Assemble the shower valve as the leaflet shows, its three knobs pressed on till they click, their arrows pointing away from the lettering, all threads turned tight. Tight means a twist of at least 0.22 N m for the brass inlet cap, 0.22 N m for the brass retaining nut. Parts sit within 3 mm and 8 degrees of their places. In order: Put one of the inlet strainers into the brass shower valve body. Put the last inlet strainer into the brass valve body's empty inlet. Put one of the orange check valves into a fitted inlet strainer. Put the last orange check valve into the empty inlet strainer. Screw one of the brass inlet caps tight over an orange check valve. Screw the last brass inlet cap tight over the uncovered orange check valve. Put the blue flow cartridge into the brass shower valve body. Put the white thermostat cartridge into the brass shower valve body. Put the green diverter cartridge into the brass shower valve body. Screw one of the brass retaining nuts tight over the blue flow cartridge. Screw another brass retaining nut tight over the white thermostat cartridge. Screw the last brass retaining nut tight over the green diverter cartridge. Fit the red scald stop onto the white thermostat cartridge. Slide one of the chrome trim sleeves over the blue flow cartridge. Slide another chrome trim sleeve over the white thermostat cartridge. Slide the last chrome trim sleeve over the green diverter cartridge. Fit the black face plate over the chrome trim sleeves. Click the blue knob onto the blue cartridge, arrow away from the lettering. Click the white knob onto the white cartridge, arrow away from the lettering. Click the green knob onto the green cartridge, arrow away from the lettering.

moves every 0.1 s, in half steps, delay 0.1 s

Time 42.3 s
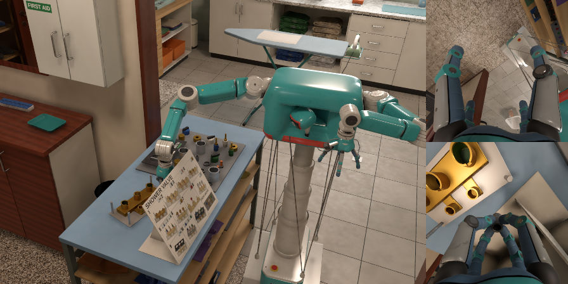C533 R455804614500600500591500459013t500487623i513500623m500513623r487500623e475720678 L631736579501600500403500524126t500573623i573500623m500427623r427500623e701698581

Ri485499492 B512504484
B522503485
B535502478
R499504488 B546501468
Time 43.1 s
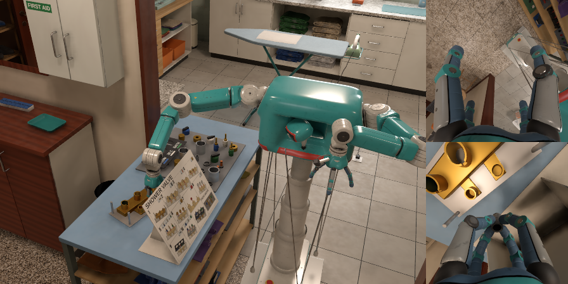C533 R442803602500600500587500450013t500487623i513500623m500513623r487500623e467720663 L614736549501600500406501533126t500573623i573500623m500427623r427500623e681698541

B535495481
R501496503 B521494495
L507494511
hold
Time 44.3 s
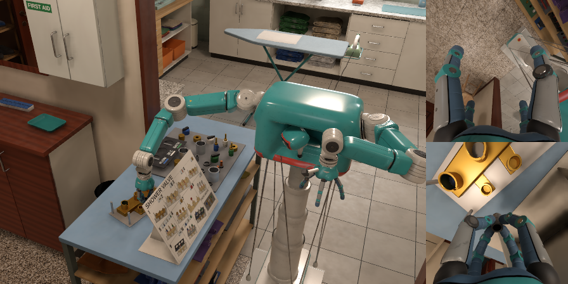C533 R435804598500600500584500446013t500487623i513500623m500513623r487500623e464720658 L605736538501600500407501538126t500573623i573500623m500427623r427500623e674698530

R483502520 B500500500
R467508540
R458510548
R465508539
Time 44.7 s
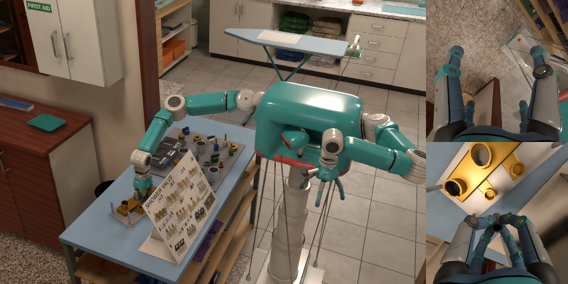C533 R432805602500600500584500446013t500487623i513500623m500513623r487500623e464721659 L605736538501600500407500538126t500573623i573500623m500427623r427500623e674698530

R480504525
hold
hold
hold
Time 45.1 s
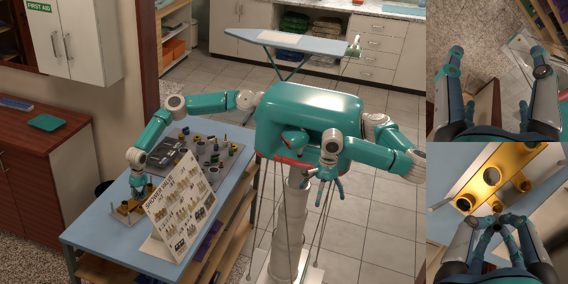C533 R427806607500600499584500446013t500487623i513500623m500513623r487500623e464721661 L605736538501600500407501538126t500573623i573500623m500427623r427500623e674698530

R500518500501500498500
R500538500
R500540500501500498500
R500530500
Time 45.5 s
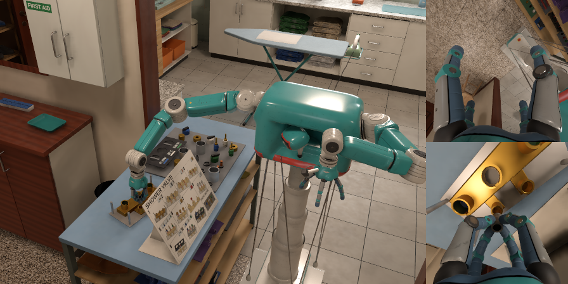C533 R427812607501600500584499446013t500487623i513500623m500513623r487500623e465726659 L605736538501600500407501538126t500573623i573500623m500427623r427500623e674698530

R502526501
R501524503
R501526503
R499526502
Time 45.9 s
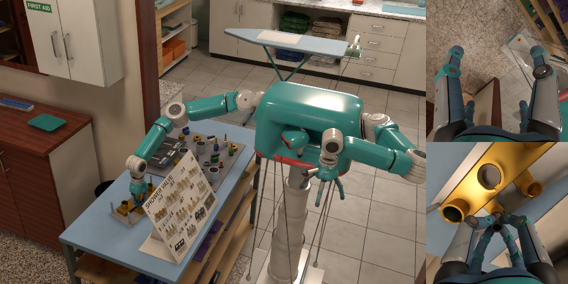C533 R427818607501600500584499446013t500487623i513500623m500513623r487500623e466730656 L605736538501600500407501538126t500573623i573500623m500427623r427500623e675698530

R502516501i485499492r516499491
hold
Ri485499492r516499491
Ri485499492r516499491
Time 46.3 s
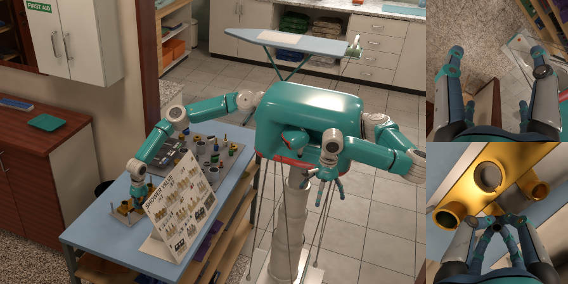C533 R426821607501600500584499446013t500487623i513500623m500513623r487500623e466732656 L605736538500600500407500538126t500573623i573500623m500427623r427500623e675698530

Rt500509495i489499495m500487493r512499494
Rt500503498i496500498m500495498r504500498
Rt500499500i501500500m500501500r499500500
R501502503t500498500i502500500m500502500r498500500
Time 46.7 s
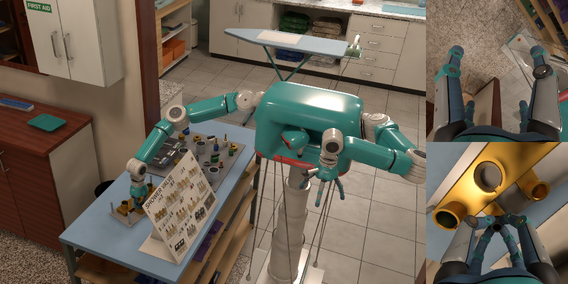C533 R426821607501600500584499446014t500486623i514500623m500513623r486500623e466732656 L605736538501600500407500538126t500573623i573500623m500427623r427500623e674698530

Rt500497500i503500500m500503500r497500500
Rt500496500i504500500m500505500r496500500
Rt500495500i505500500m500507501r493500501
Rm500508501r492500501
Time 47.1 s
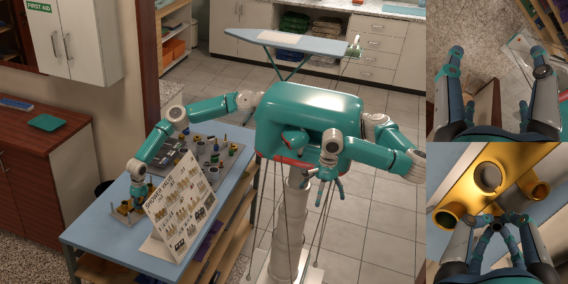C533 R426821607501600500584499446019t500483623i517500623m500515622r485500622e466732656 L605736538501600500407500538126t500573623i573500623m500427623r427500623e674698530

Rt500498500i502500500m500508502r496500501
Rr499500500
R500492500500502500500t500498500i502500500r499500500
R500468500500510500500m500501500
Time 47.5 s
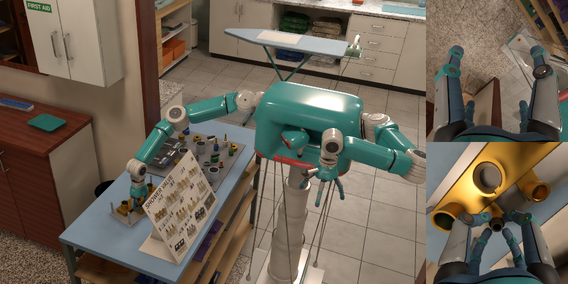C533 R427821607501600500584499446030t500479623i520500623m500523623r478500623e467732656 L605736538501600500407501538126t500573623i573500623m500427623r427500623e674698530

R500444500499518502500m500499500
R499436502499522502500
R501442503499522502500e491460516
R502462501500514500500e496470507
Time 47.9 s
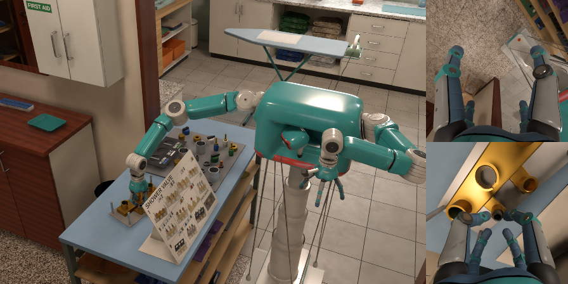C533 R426811607500600500576500436032t500477623i522500623m500523624r478500623e465724660 L605736538501600500407501538126t500573623i573500623m500427623r427500623e674698530

hold
hold
hold
hold
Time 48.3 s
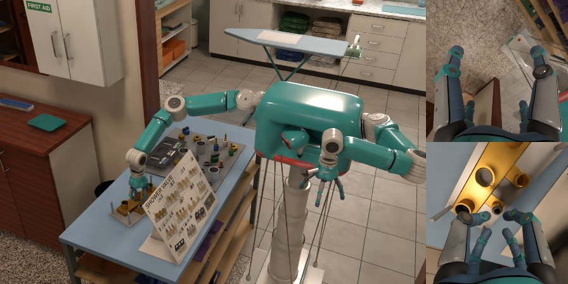C533 R427808607500600500574500432032t500477623i522500623m500522624r478500623e464722660 L605736538501600500407501538126t500573623i573500623m500427623r427500623e675697530

B494500500
B483500500
R502494507 B471500499
B460501497
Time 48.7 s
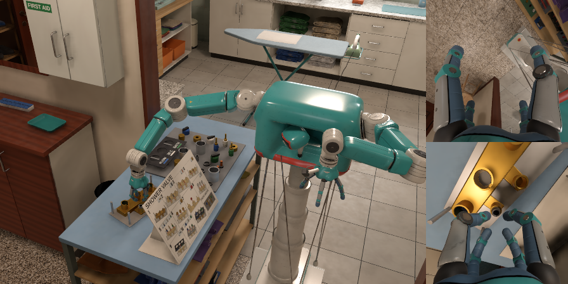C533 R428808609501600500574500433032t500477623i522500623m500522624r478500623e467722666 L607736541501600500407501537126t500573623i573500623m500427623r427500623e678697537

B451501496
B444501497
B439501497
B436501497
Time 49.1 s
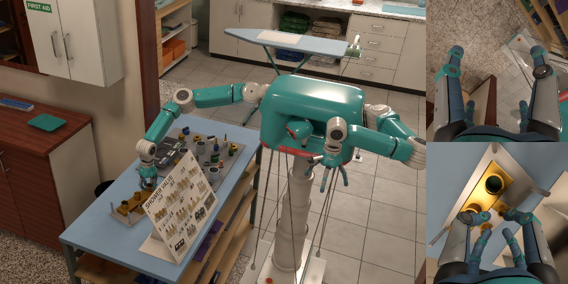C533 R437808631500600500574500433032t500477623i522500623m500522624r478500623e476722688 L615736563501600500407501538126t500573623i573500623m500427623r427500623e686697558

B435501498
B438501499
B443500500
B451500500
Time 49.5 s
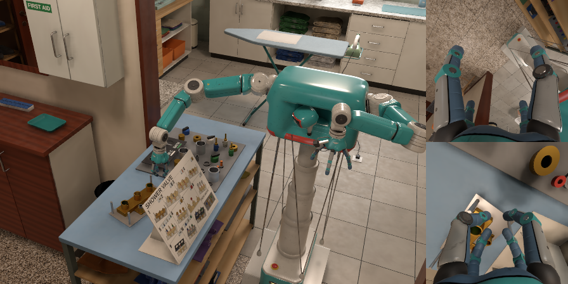C533 R447807658500600500574500432032t500477623i522500623m500522624r478500623e486722713 L625736588500600500408501538126t500573623i573500623m500427623r427500623e696697582

B460500500
B471500500
B483500500
hold
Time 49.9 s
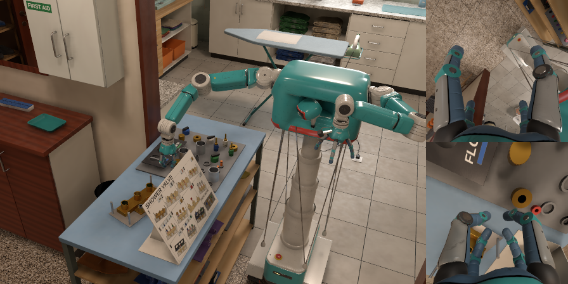C533 R453807672500600500574500432032t500477623i522500623m500522624r478500623e491722725 L631736603500600500408501538126t500573623i573500623m500427623r427500623e701697594

hold
hold
hold
hold
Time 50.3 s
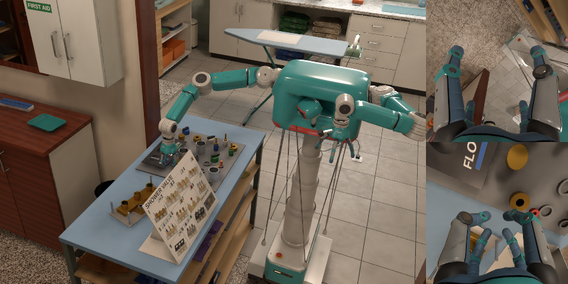C533 R453808672500600500574500432032t500477623i522500623m500522624r478500623e491722725 L631736602501600500408501538126t500573623i573500623m500427623r427500623e701697594

hold
hold
R512498514 B500500500
R528498532
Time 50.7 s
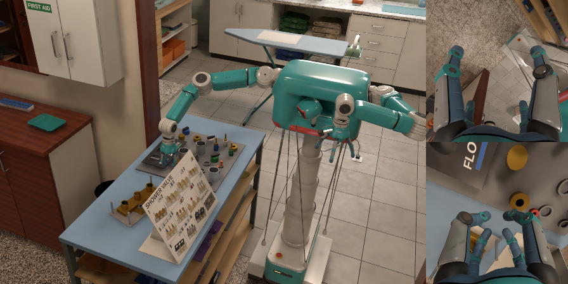C533 R454808672500600500574500432032t500477623i522500623m500522624r478500623e491721727 L631736602501600500408501538126t500573623i573500623m500427623r427500623e701697594

R548498555
R562500570
R570502578
R575502582500500500500
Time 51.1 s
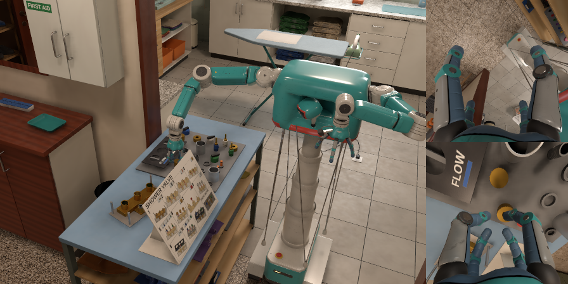C533 R463808683500600500574500432032t500477623i522500623m500522624r478500623e491715737 L631736603501600500408501538126t500573623i573500623m500427623r427500623e701697594

R576502584
R575504582
R571512576
R561522567
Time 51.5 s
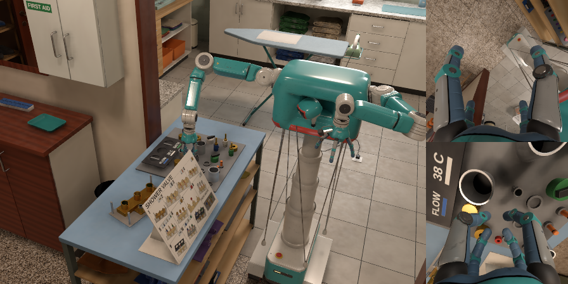C533 R479809701500600500573500432032t500477623i522500623m500522624r478500623e494704749 L631736603501600500408501538126t500573623i573500623m500427623r427500623e701697594

R538530541
R514532517
R501522503
hold
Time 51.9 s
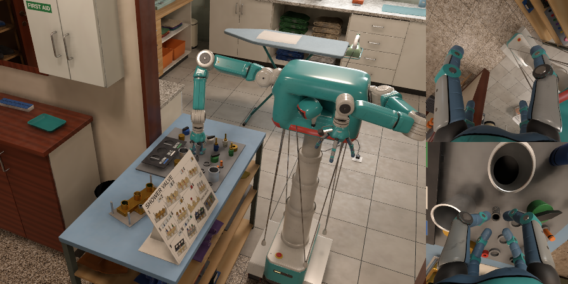C533 R488816710500600500573500432032t500477623i522500623m500522624r478500623e495704752 L631736603501600500408501538126t500573623i573500623m500427623r427500623e701697594

hold
hold
R499508497
R497520497
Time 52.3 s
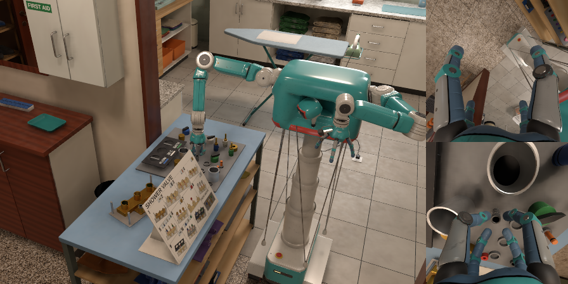C533 R488816710500600500573500432032t500477623i522500623m500522624r478500623e495704752 L631736603501600500408501538126t500573623i573500623m500427623r427500623e701697594

R498524499
R500522500
R500512500
hold
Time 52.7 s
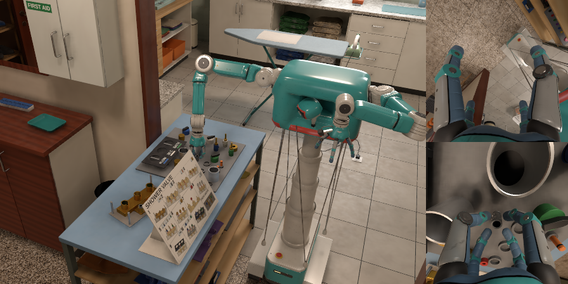C533 R487822709500600500573500432032t500477623i522500623m500522624r478500623e494709751 L631736603501600500408501538126t500573623i573500623m500427623r427500623e701697594

hold
Rt500505500i496500500m500495500r504500500
Rt500506500i495500500m500494500r505500500
Rt500506500i495500500m500494500r505500500
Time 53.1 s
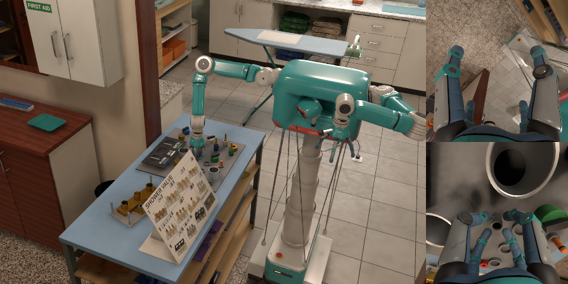C533 R487822709500600500573500432030t500478623i522500623m500521624r478500623e494709751 L631736603501600500408501538126t500573623i573500623m500427623r427500623e701697594

Rt500506500i495500500m500494500r505500500
Rt500506500i495500500m500494500r505500500
Rt500506500i495500500m500493500r505500500
Rt500500499i494500500m500498499r506500500
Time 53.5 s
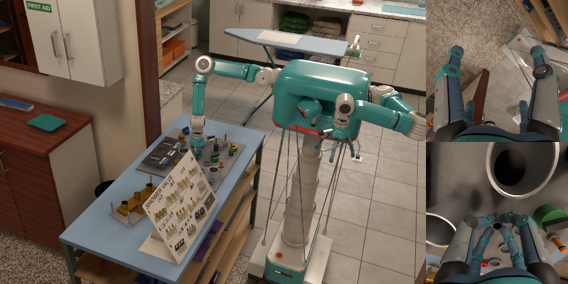C533 R487822709500600500573500432016t500486624i516500623m500515624r484500623e494709751 L631736603501600500408501538126t500573623i573500623m500427623r427500623e701697594

Rt500504498i496500498m500494497r504500498
Rt500509495i490500494m500487493r510500494
Rt500513493i484500490m500482490r515500490
Rt500513493i483500490m500480489r517500490
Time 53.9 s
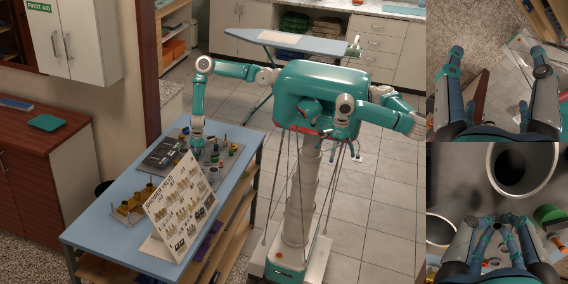C533 R487822709500600500573500432013t500487623i514500623m500514624r486500623e494709751 L631736603501600500408501538126t500573623i573500623m500427623r427500623e701697594

Rr516500491
Ri484500491
Rr515500492
hold
R501494503
R501474503
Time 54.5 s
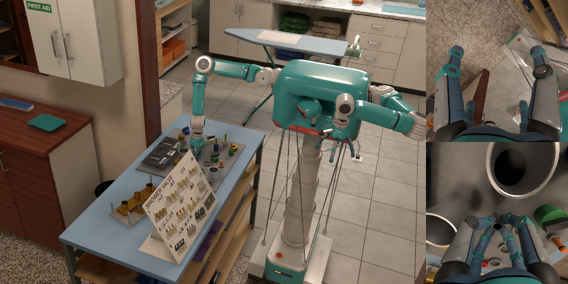C533 R487822709500600500573500432013t500488623i514500623m500514624r487500623e494709751 L631736603501600500408501538126t500573623i573500623m500427623r427500623e701697594

R500448500
R496422492
R487410481
R463432449
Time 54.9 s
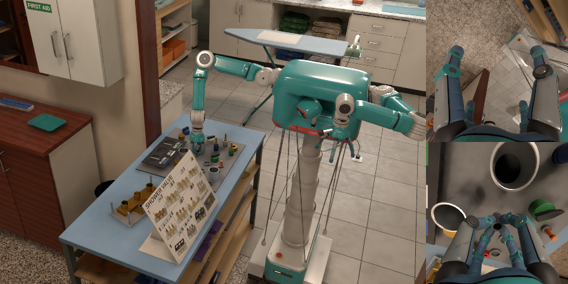C533 R486810708500600500573500432013t500488623i514500623m500514624r487500623e496698753 L631736603501600500408501538126t500573623i573500623m500427623r427500623e701697594

R441466415
R427488398e477558447
R422492392
R426492393
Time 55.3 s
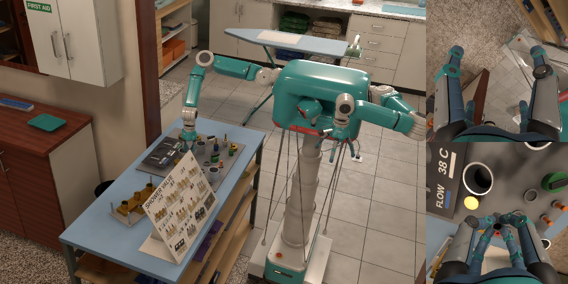C533 R473803690500600500574500432013t500488623i514500623m500514624r487500623e492708743 L631736603501600500408501538126t500573623i573500623m500427623r427500623e701698594

R432494402
R448494425
R463494449
R480496477
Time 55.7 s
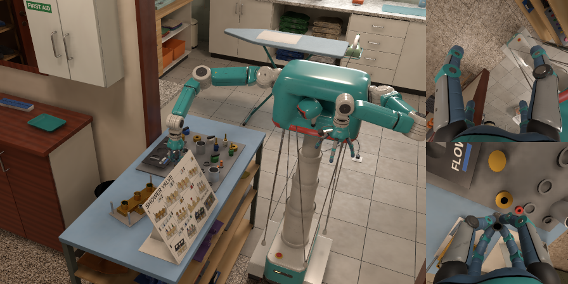C533 R460802670501600500574500432013t500488623i514500623m500514624r487500623e491719728 L631736603501600500408501538126t500573623i573500623m500427623r427500623e701697594

hold
hold
hold
hold
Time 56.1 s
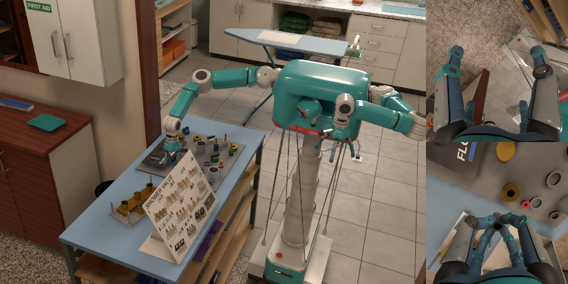C533 R458802669500600500574500432013t500488623i514500623m500514624r487500623e491719726 L631736603501600500408501538126t500573623i573500623m500427623r427500623e701697594

hold
B503500500
B513500500
B527500500
B540500500
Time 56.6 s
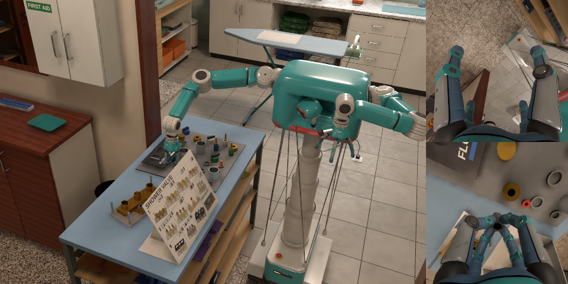C533 R458801667500600500574500432013t500488623i514500623m500514624r487500623e490719724 L631735602500600499408501538126t500573623i573500623m500427623r427500623e700697592

B550500500
B556500500
B559500500
B559500500
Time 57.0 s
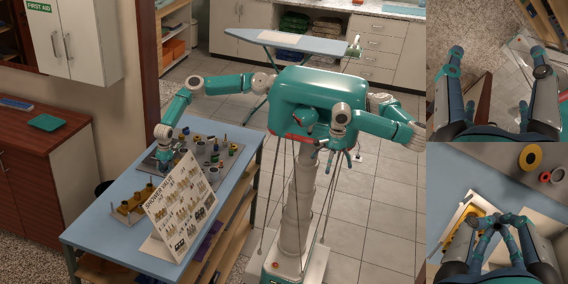C533 R448802644500600500574500432013t500488623i514500623m500514624r487500623e480719699 L621736579501600500408501538126t500573623i573500623m500427623r427500623e690697567

B554500499
B545500499
B533500499
B519500500
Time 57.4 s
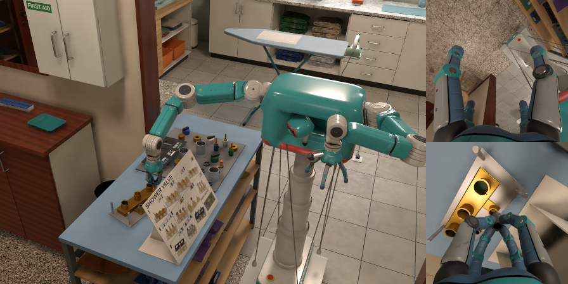C533 R440802626500600500574500432013t500488623i514500623m500514624r487500623e473719685 L613736560501600500408501538126t500573623i573500623m500427623r427500623e683698552

hold
hold
hold
hold
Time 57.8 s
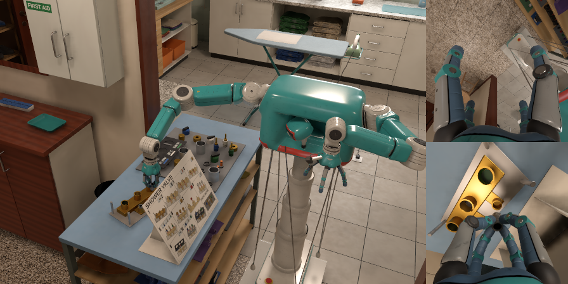C533 R439802623500600500573500432013t500488623i514500623m500514624r487500623e472719680 L612736557500600500408501538126t500573623i573500623m500427623r427500623e681697548

hold
hold
hold
R499518504499500497500 B500500500
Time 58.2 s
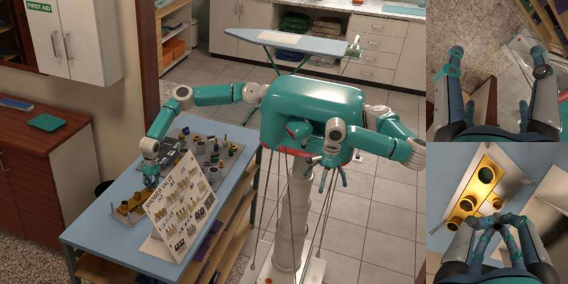C533 R439802622500600500574500432013t500488623i514500623m500514624r487500623e472719680 L612736556501600500408501538126t500573623i573500623m500427623r427500623e681698548

R497540503499500496500
R499548504499500496500
R499542502t500511494m501480488r515501492
R501534503500500500500
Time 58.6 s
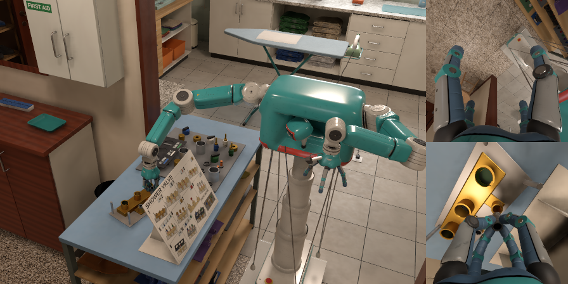C533 R438810623503600500573498432013t500488623i514500623m500514624r487500623e472725678 L612736556501600500408501538126t500573623i573500623m500427623r427500623e681698548

R502526501
R502524501
R501526503
R501526503
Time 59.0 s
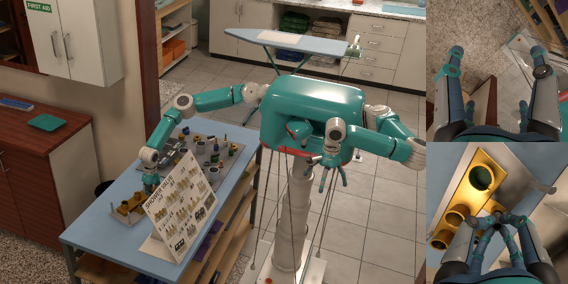C533 R438817623503600500573498432013t500487623i514500623m500513624r487500623e473730676 L612736556501600500408501538126t500573623i573500623m500427623r427500623e681698548

R501524503
hold
R499504502
hold
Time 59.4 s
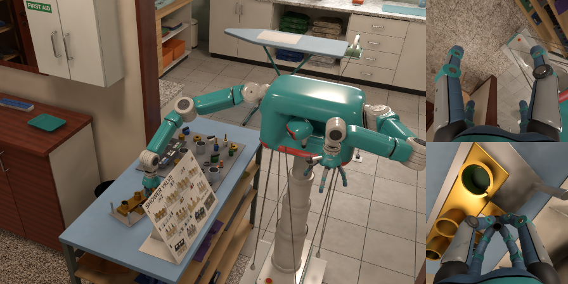C533 R438820623502600499573498432012t500488623i514500623m500513623r487500623e474732675 L612736556500600500408500538126t500573623i573500623m500427623r427500623e681697548

hold
Rt500509496i487501493m501485492r511501494
Rt500503499i496500498m500495498r504500498
Rt500499500i501500500m500501500r499500500
Rt500498499i502500500m500502500r498500500
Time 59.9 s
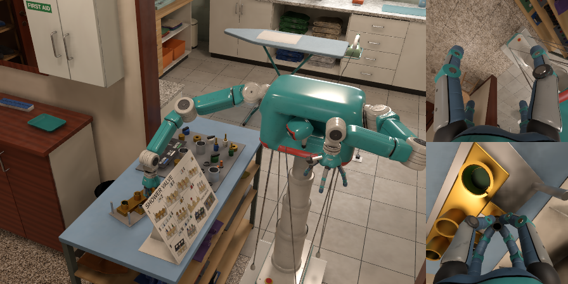C533 R438821623502600499573498432014t500486624i514500623m500514623r486500623e474732675 L612736556500600500408500538126t500573623i573500623m500427623r427500623e681698548

Rt500497499i503500500m500504500r497500500
Rt500497499i504500499m500505500r496500500
R502502501t500495500i505500500m500508501r493500501
Ri503500500m500508501r491500501
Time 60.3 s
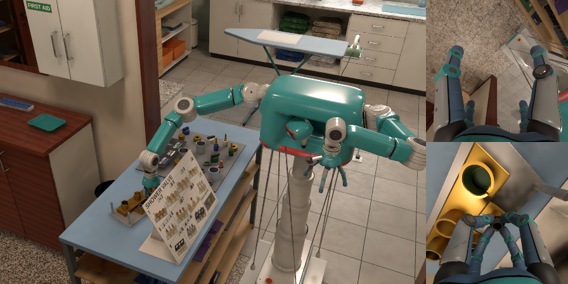C533 R438821623502600499573498432019t500483623i518500623m500516622r484500622e474732675 L612736556501600500408500538126t500573623i573500623m500427623r427500623e681698548

Rm500509502r496500501
Rm500506501
R499492502500502500500t500501500m500499500r502500500
R502470501499514502500t500504499i495500498m500494498r504500498
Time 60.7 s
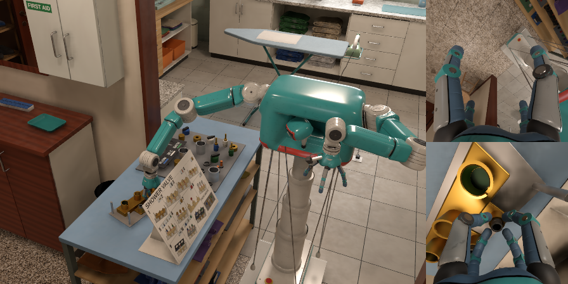C533 R438821623502600500573498432030t500480623i520500623m500523623r478500623e474732674 L612736556501600500408501538126t500573623i573500623m500427623r427500623e681698548

R502446501501528503500t500501500i499500500m500497500r502500500
R499434502501534503500t500502499i496500499m500497499r504500499
R499440502499532504500t500499501i502500501m500500501r500500501
R502462501499520502500r499500501
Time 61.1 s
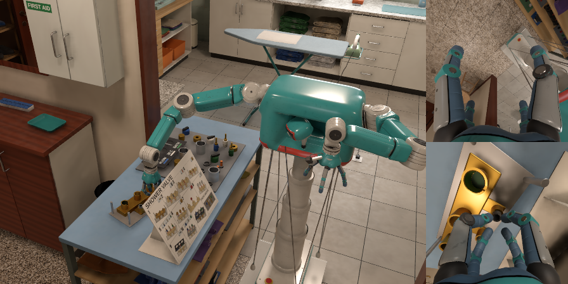C533 R438811623500600500558500419024t500482622i517500622m500519622r482500622e472724679 L612736556501600500408501538126t500573623i573500623m500427623r427500623e681697548

hold
Rt500499500
R500498500500500500500
R499498502
